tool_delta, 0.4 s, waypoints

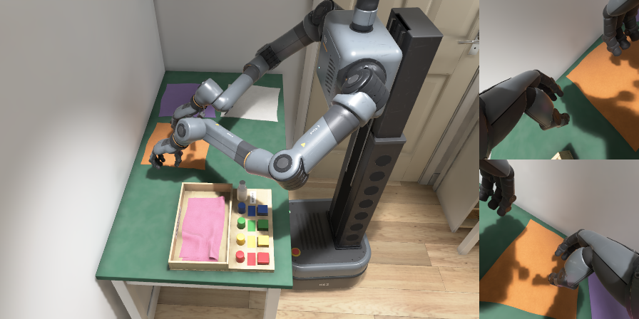R -209 966 1083, 1 100 -1, -97 1 24, 40, tips 17 20 123, 26 75 125, 6 77 125, -15 77 121. L -251 967 919, 0 100 0, 97 0 -25, 39, tips 17 -20 123, 26 -75 125, 6 -76 124, -15 -76 121. Base. Camera 1051, 0 72 69, 100 0 0

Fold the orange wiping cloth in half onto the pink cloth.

R444532518500500499493t500503500i500497500m500497500r500496500 L557480519500500490497t500497500i500503500m500502500r500503500 B500500500
